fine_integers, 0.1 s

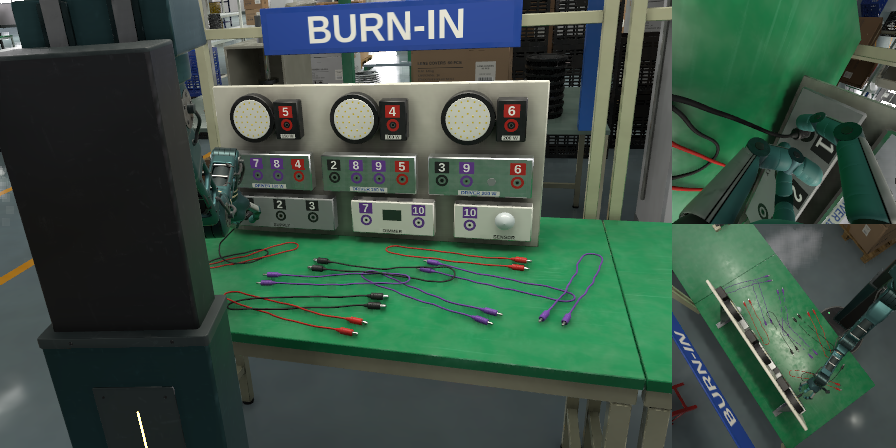R 677 47 65, 72 -3 -69, 66 -27 70, 37, tips 0 30 107, 22 13 152, -22 13 152. Base. Camera -819 -360 676, 92 9 -39, 7 -100 -7
67700,4672,6533,20126,14977,8247,3748,0,2983,10655,2218,1280,15224,-2225,1284,15221,0,0,0

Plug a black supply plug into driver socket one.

66727,4714,7435,20036,14910,8351,3712,0,2975,10685,2217,1238,15228,-2224,1242,15225,16,0,-4
